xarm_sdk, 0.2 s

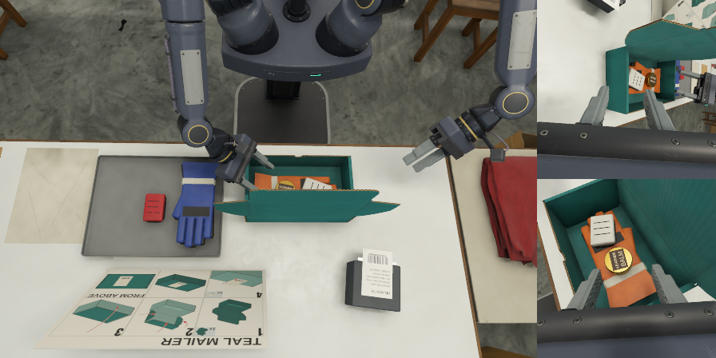R 542 -102 926, 27 67 -69, 93 -38 0, 64. L 524 257 1002, 37 -66 -65, -8 -72 69, 44. Base. Camera 809 -113 1741, -31 3 -95, 0 100 3
right.set_servo_cartesian([542.2, -101.8, 926.0, -180.0, -46.5, 67.7])
right.set_gripper_position(494)
left.set_servo_cartesian([524.1, 256.9, 1001.7, 133.5, -18.7, 12.6])
left.set_gripper_position(344)
base.move(0.0, 0.0, 0.0)

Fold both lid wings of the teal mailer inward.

right.set_servo_cartesian([542.8, -125.7, 937.3, -179.5, -46.9, 66.4])
left.set_servo_cartesian([535.9, 254.3, 1006.7, 134.5, -24.2, 5.8])
base.move(-0.1, 0.2, 0.0)
